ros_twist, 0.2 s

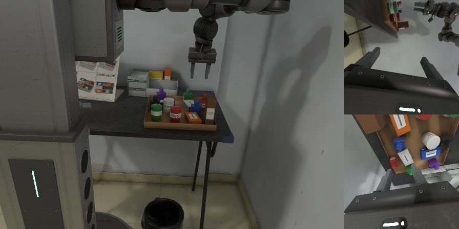R 387 -464 913, 26 -1 -96, 2 100 -1, 52. L 81 -57 826, 30 -95 -9, -30 -18 94, 110. Base. Camera -674 -302 1193, 91 -5 -41, -2 -100 6

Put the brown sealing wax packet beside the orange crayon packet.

right_twist: {linear: {x: -0.224, y: -0.085, z: -0.014}, angular: {x: 0.02, y: 0.00, z: 0.02}}
right_gripper: {position: 0.052}
left_twist: {linear: {x: 0.000, y: 0.000, z: 0.000}, angular: {x: 0.00, y: 0.00, z: 0.00}}
left_gripper: {position: 0.110}
cmd_vel: {linear: {x: 0.000, y: 0.000}, angular: {z: 0.00}}
